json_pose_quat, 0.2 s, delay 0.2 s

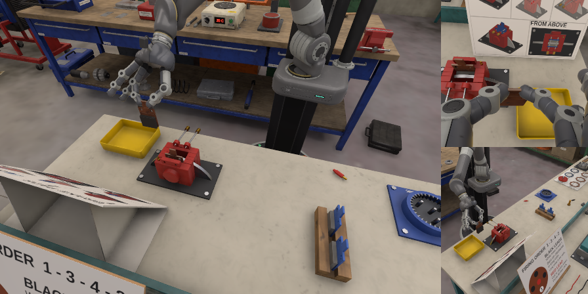R 579 -414 206, 76 2 -65, 6 -100 3, 13, tips 0 -20 175, 30 98 175, 0 17 177, -30 100 174. Base. Camera 1037 27 610, -64 -27 -72, -38 92 0
{"arm": {"position": [0.579, -0.414, 0.206], "rotation": [0.004, 0.908, 0.033, 0.419], "gripper": 0.013, "thumb": [0.000, -0.020, 0.175], "index": [0.030, 0.098, 0.175], "middle": [0.000, 0.017, 0.177], "ring": [-0.030, 0.100, 0.174]}, "base": [0.000, 0.000, 0.000]}

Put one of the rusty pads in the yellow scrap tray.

{"arm": {"position": [0.546, -0.503, 0.173], "rotation": [0.005, 0.907, 0.032, 0.420], "gripper": 0.000, "thumb": [0.000, 0.004, 0.163], "index": [0.030, 0.096, 0.176], "middle": [0.000, -0.021, 0.156], "ring": [-0.030, 0.095, 0.176]}}
